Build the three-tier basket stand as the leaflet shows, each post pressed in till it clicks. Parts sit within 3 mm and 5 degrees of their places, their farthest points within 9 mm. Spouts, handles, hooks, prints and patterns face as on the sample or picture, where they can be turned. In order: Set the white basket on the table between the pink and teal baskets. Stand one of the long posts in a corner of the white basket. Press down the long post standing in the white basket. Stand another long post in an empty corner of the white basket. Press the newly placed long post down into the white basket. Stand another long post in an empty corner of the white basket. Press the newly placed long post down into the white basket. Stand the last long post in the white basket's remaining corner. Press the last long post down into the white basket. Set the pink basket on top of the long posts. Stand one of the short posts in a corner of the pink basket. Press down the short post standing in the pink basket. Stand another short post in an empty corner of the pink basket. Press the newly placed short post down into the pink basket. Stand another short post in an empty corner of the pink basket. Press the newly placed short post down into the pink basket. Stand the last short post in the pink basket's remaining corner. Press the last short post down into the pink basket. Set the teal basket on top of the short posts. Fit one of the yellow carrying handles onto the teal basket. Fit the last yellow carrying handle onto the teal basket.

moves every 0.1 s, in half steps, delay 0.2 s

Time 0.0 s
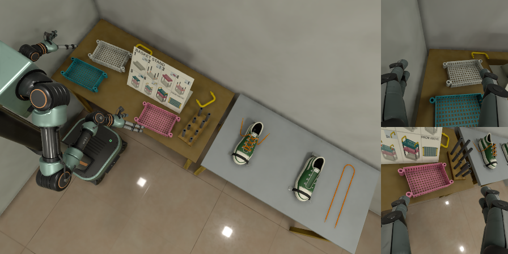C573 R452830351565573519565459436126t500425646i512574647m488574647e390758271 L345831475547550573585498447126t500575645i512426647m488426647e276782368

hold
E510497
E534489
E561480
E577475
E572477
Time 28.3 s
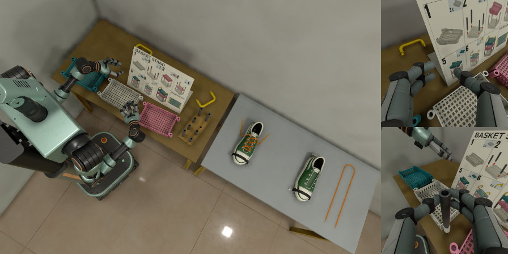C573 R439853385468536588594500534012t500486644i512514646m488516646e401841279 L423853445569564533543500410034t500526645i512475646m488475647e329844374

hold
R499498499
hold
R497502500
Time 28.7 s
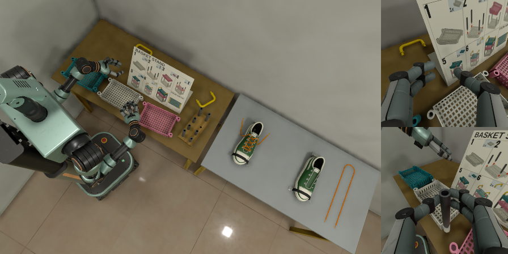C573 R440853385468536588594500534012t500486644i512514646m488516646e402841279 L423853445569564533543500410034t500526645i512475646m488475647e329844374

R494508503501500499500
R494510503504500499500
R496510501
R499510499
R500510497
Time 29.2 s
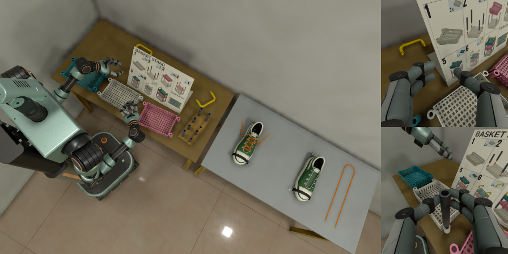C573 R439855386468535588594499534012t500486644i512514646m488516646e400841279 L423853445569564533543500410034t500526645i512475646m488475647e329844374

R500512497
R499514499
R499520499
R497522497t500525487i500476488m500474488
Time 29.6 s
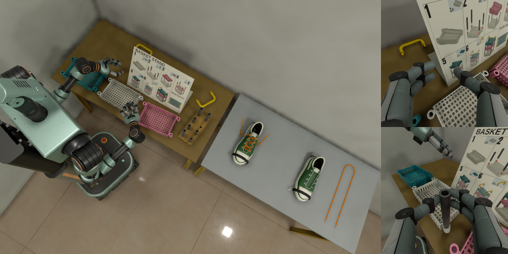C573 R439858386468535588594499534012t500486644i512514646m488516646e401841279 L423853445569564533543500410034t500526646i512475646m488475647e329844374

R496528496
R496534496497500500500
R494538494t500528485i500478490m500476490
R496532496
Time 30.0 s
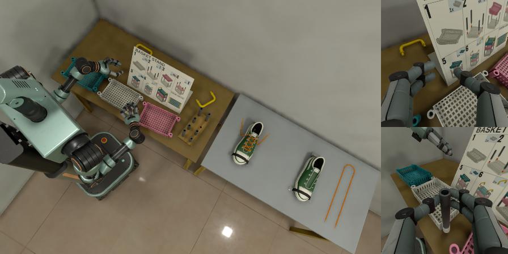C573 R439861386469533589594498534012t500486644i512514646m488516646e401841278 L423853445569564533543500410034t500526645i512475646m488475647e329843374

hold
hold
R496534493
R496540493
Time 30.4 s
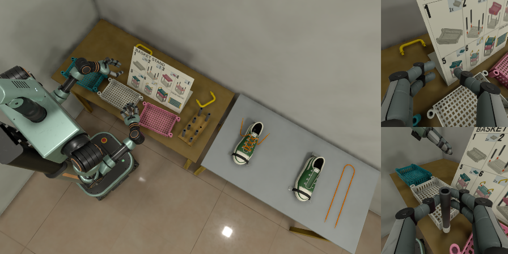C573 R439861386469532589594498534012t500486644i512514646m488516646e400841278 L423853444569564533543500410034t500526645i512475646m488475647e329844374

R494540494
hold
Rt500514492i500487494m500485493
Ri500486494
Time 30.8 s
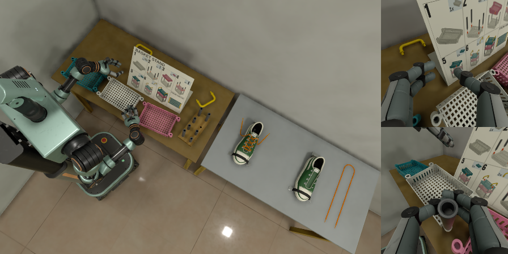C573 R438867385468535588594499534000t500501638i512503642m488504642e400841278 L423854445569564533543500410034t500526645i512475646m488475647e329844374

hold
Rt500487507i500508504m500508504
Rt500492507i500503504m500503504
Rt500489506i500507503m500507503
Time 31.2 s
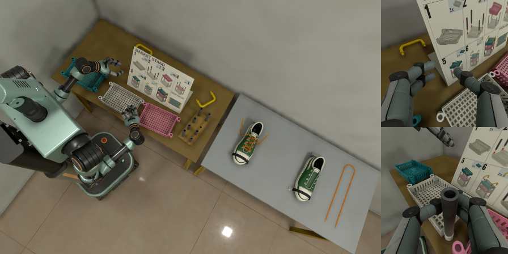C573 R438867385468535588594499534000t500498641i512505644m488505644e400841278 L423853445569564533543500410034t500526646i512475646m488475647e329844374

R499494499t500483503i500514501m500514501 L499498499
R497488500t500483501i500516501m500515501
R497486500
R499484501m500506500
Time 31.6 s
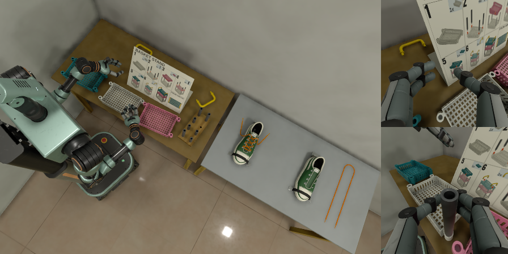C573 R438866385468535588594499534018t500482646i512517646m488517646e400841278 L423853445569564533543500410034t500526645i512475646m488475647e329844374

R500474500
R499462499
R499452496
R499446496
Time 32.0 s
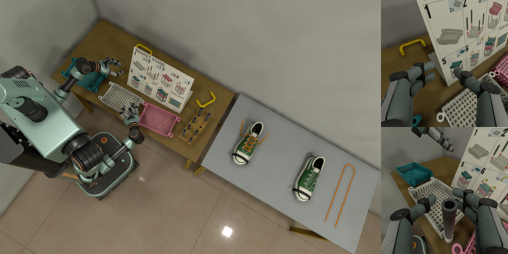C573 R438859385468535588594499534030t500476646i512523647m488523647e399841279 L423853445569564533543500410034t500526645i512475646m488475647e329844374

R500446494499498499500
R499448490496494499500
R496452479492486497500
R496458467487480496500
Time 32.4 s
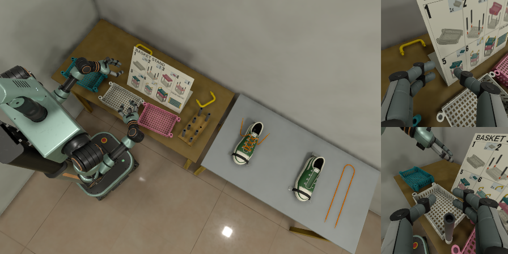C573 R438849384467537587593499536030t500476646i512523647m488523647e401841279 L423853445569564533543500410034t500526645i512475646m488475647e329844374

R497468466486480494500
R497476472489482494500
R497486483494490497500
R496494493497496500500
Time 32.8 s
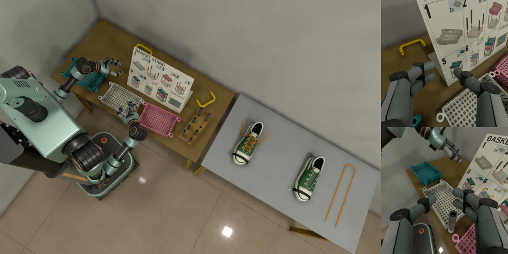C573 R437842378457546578587500548030t500476646i512523647m488523647e412842277 L423853445569564533543500410034t500526645i512475646m488475647e329844374

hold
hold
R499514499
R500528497
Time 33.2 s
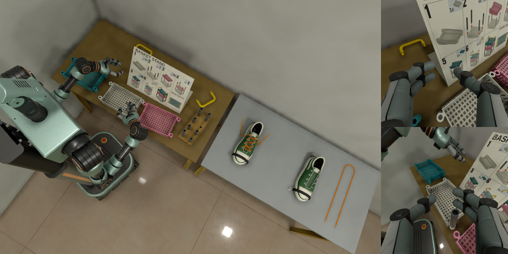C573 R437842377456547576587500550030t500476646i512523647m488523647e413842277 L423853445569564533543500410034t500526645i512475646m488475647e329844374

R499530499
R499526499
R499522499
R499518499
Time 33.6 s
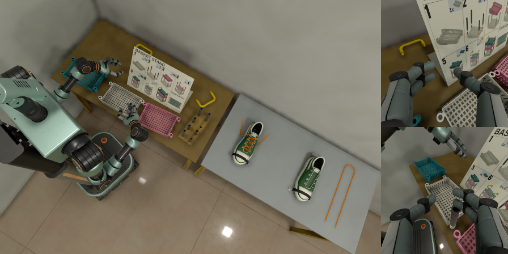C573 R437848377456547576587500550030t500476646i512523647m488523647e411842276 L423853445569564533543500410034t500526645i512475646m488475647e329844374

R499516499
R499514499
R497516497
R497522497500500500500
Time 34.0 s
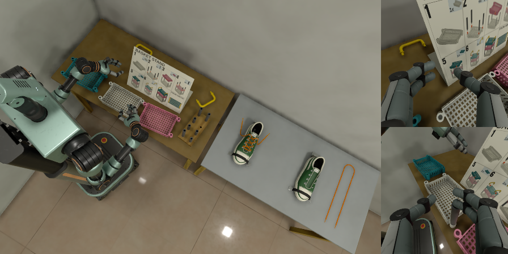C573 R437852377456546577587500550029t500476646i512523647m488522646e410842275 L423853445569564533543500410034t500526645i512475646m488475647e329844374

R497532497m500501501
R496538496
R496538496m500502502
hold
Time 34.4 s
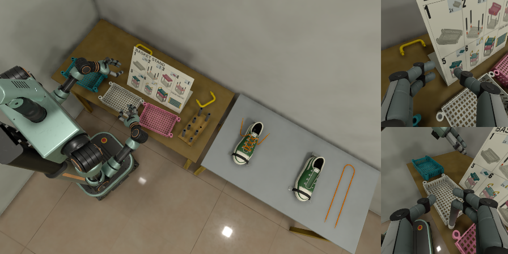C573 R437852377457545579587496550030t500476646i512523647m488522645e409841274 L423853444569564533543500410034t500526645i512475646m488475647e329843374

hold
R500512500m500501503
R501486499
R504460501
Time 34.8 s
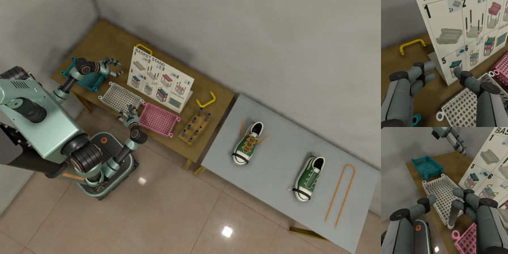C573 R437852376457546578587496550030t500476646i512523647m488524646e409841274 L422853444569564533543500410034t500526645i512475646m488475647e329844374

R510440501499502504500t500498500i500502500m500502501
R538454496501506504500m500501499
R569480493504510504500
R596498491506514506500
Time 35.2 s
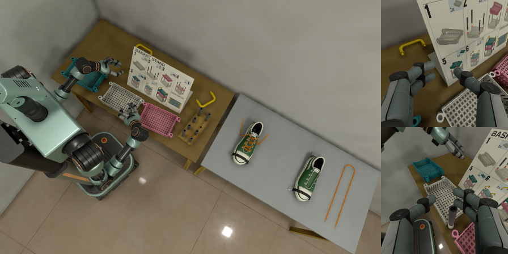C573 R443843377458546578588500547033t500474646i512524647m488525648e418842273 L423853445569564533543500410034t500526645i512475646m488475647e329844374

R609506493508516506500m500500499
R610506494507518504500
R607504494506520503500
R606504493506522503500
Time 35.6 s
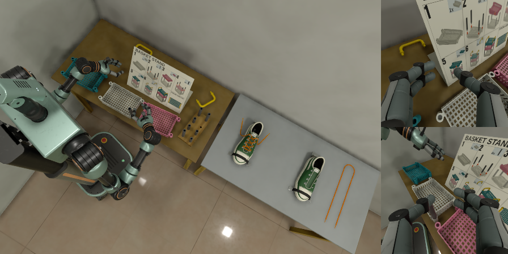C573 R464844376465541584593502538034t500474646i512525647m488525647e440835262 L423853445569564533543500410034t500526645i512475646m488475647e329844374

R606504493506524503500
R607504494504526501500
R605504494504528501500
R605504494506528500500
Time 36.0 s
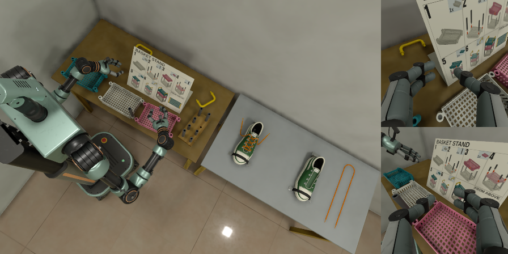C573 R492845374481537591598503519034t500474646i512525647m488525646e452829259 L423853445569564533543500410034t500526645i512475646m488475647e329844374

R606506493504530499500
R605510494503530500500
R603512496503530500500
R603516496501534499500
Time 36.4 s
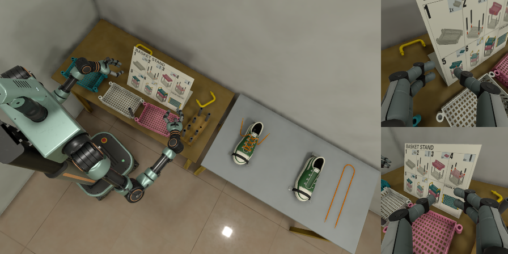C573 R513847373499534594600503500034t500474646i512525647m488525646e458826262 L423853445569564533543500410034t500526645i512475646m488475647e329844374

R603520496503536497500
R600522496503534497500
R600528496501534496500
R593530497501534496500
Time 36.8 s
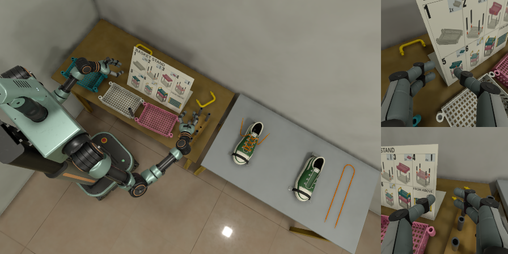C573 R537851372523532592597502475034t500474646i512525647m488525646e461827270 L423853445569564533543500410034t500526645i512475646m488475647e329844374

R585532497500534497500
R566526498500528497500
R544518498500518497500
R521508499499510499500
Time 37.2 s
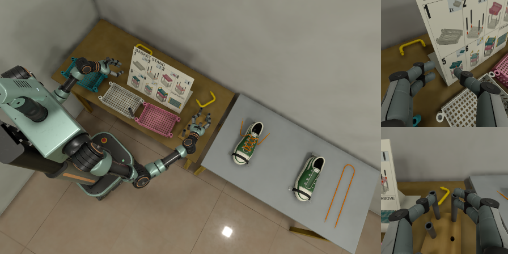C573 R557858371544531584589501454034t500474646i512525647m488525646e464828280 L423853445569564533543500410034t500526645i512475646m488475647e329844374

hold
hold
R497498500
R499500501
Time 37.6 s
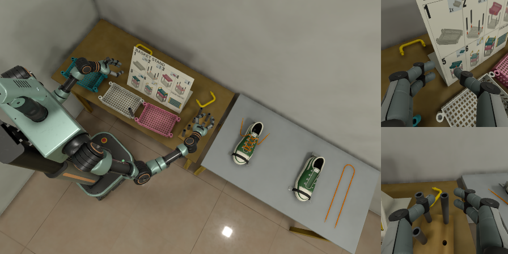C573 R560859371548531582587500450034t500474646i512525647m488525646e464828282 L423853445569564533543500410034t500526645i512475646m488475647e329844374

R501508507
R504518513
R506522517
R507522518
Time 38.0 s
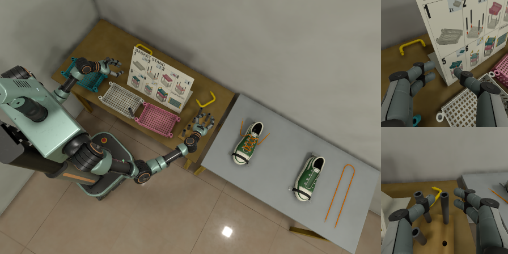C573 R560862372548531582587500450034t500474646i512525647m488525646e465828285 L423853445569564533543500410034t500526645i512475646m488475647e329844374

R507522516
R506518511
R501508507
hold
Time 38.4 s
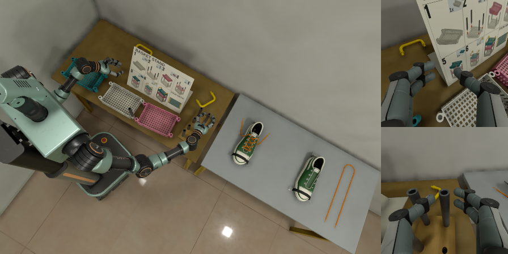C573 R563867376548531582587500450034t500474646i512525647m488525646e467827292 L423853445569564533543500410034t500526645i512475646m488475647e329844374

R497498500
Rt500505500i500495500m500496500
Ri500494500m500495500
Rt500505500i500494500
Rt500505500i500494500m500495500
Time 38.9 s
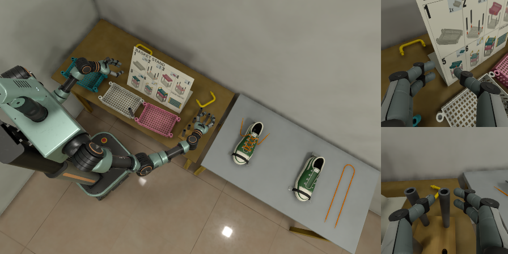C573 R563867376548531582587500450029t500476646i512523647m488523646e467827293 L423853445569564533543500410034t500526645i512475646m488475647e329844374

Rt500505500i500494500m500495500
Rt500505500i500494499m500495500
Rt500505500i500494499m500495500
Rt500502499i500498499m500499500
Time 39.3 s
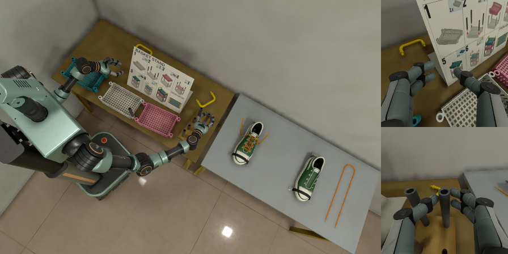C573 R563867377548531582587500450018t500482646i512516647m488517647e467827293 L423853445569564533543500410034t500526645i512475646m488475647e329844374

Rt500513494i500490496m500491496
Rt500524487i500481491m500483492
Rt500530483i500475488m500477489
hold
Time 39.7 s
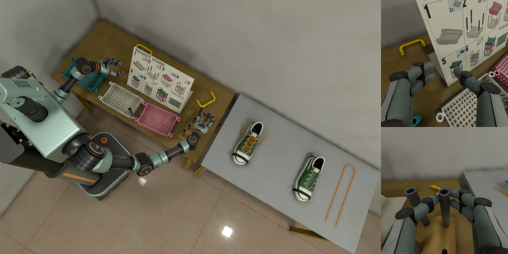C573 R563867376548531582587500450014t500484645i512514647m488516646e467827293 L423853445569564533543500410034t500526645i512475646m488475647e329844374

Rm500477489
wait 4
R497496500
hold
R497496500
hold
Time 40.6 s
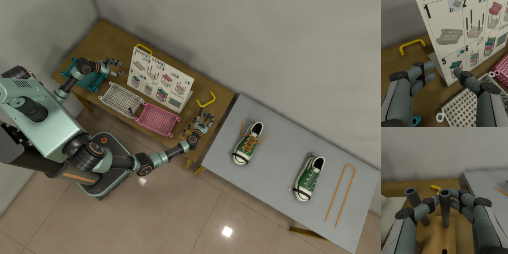C573 R563867376548531582587500450012t500486644i512514646m488515646e467827293 L423853445569564533543500410034t500526645i512475646m488475647e329844374

hold
R497474500
R496452499
R491438492500496500500
R483434483500490500500
R470422473500482500500
